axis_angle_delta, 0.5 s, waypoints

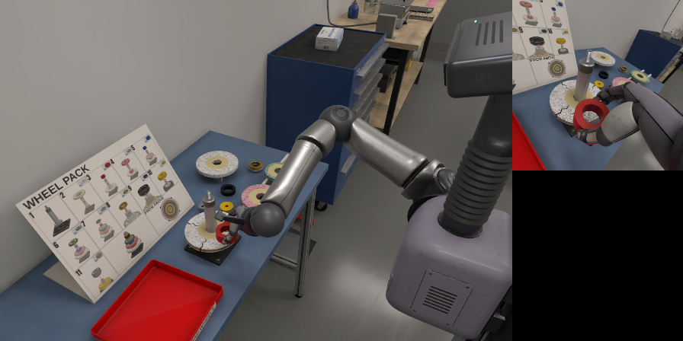R 513 12 141, 49 21 -84, 39 -92 0, 49, tips 12 10 104, 20 71 105, 5 71 105, -9 36 47. Base. Camera 140 557 806, 38 -71 -59, -88 -47 0

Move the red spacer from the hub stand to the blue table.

position: -2.8 2.3 -11.4; rotation: -0.21 0.71 0.67 0.7; gripper: 3.4; thumb: 0.1 1.8 -0.2; index: 0.0 -0.6 0.0; middle: 0.0 -1.2 -0.2; ring: 0.0 0.0 0.0
base: 0.0 0.0 0.0
